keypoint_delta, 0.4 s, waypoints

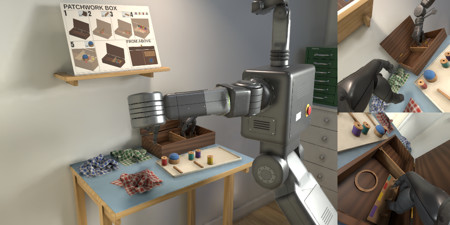R 98 563 1626, -10 99 13, -81 -1 -59, 25, tips 15 20 124, 15 73 125, 6 45 63, -10 43 56, -22 41 51. L -74 432 1243, -6 94 33, 18 34 -92, 73, tips 15 -2 125, 24 -90 126, 6 -91 125, -10 -40 66, -21 -39 60. Base. Camera 604, 0 26 97, 100 2 0

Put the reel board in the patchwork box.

R500505500488500491512500509t500509499i501491499m500500501r500500500l500500500 L500500500500502496499499505t500500500i500500500m500500500r500500500l500500500
